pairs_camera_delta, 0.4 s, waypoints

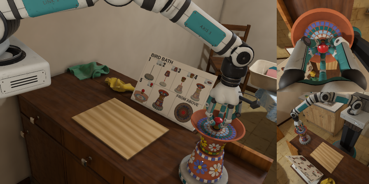R 282 100 894, -8 86 50, -98 -17 13, 30, tips 0 -23 147, 22 -7 147, 14 19 147, -13 19 147, -22 -7 147. Base. Camera 1591, 8 -86 -50

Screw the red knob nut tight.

position x=+1 y=+0 z=+0 rotation rx=-3.9 ry=+38.3 rz=+22.0 grip=-18 thumb thumb_x=+0 thumb_y=+27 thumb_z=-16 index index_x=-36 index_y=+12 index_z=-25 middle middle_x=-20 middle_y=-27 middle_z=-24 ring ring_x=+21 ring_y=-30 ring_z=-24 little little_x=+35 little_y=+10 little_z=-25 | base forward=+0 left=+0 turn_left=+0.0
